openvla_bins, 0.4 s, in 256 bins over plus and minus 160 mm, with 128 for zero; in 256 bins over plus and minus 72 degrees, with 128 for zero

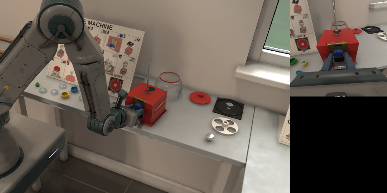R -35 49 1091, 45 -14 88, 86 34 -39, 34. Base. Camera 718, 7 -83 -56

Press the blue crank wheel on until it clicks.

103 109 103 120 100 103 80 128 128 128
